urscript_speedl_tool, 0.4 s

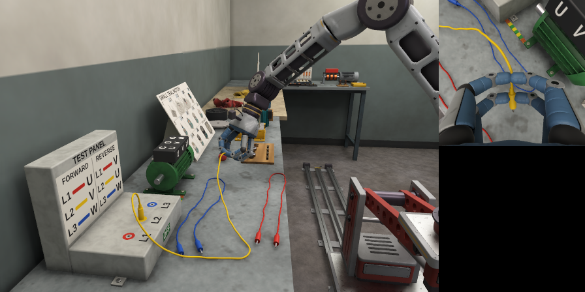R 25 351 928, -45 85 -26, -68 -14 72, 0, tips 19 -7 130, 18 5 130, -18 11 129, -18 -11 129. Base. Camera 458, 0 32 95, 100 1 0

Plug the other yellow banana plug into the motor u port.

speedl(in_tool([0.144, 0.101, -0.015, -0.41, 0.87, 0.50]), a=5)
rq_move(255)
set_thumb([0.000, 0.000, 0.000])
set_index([0.000, 0.000, 0.000])
set_middle([0.000, 0.000, 0.000])
set_ring([0.000, 0.000, 0.000])
set_base([0.000, 0.000, 0.000])
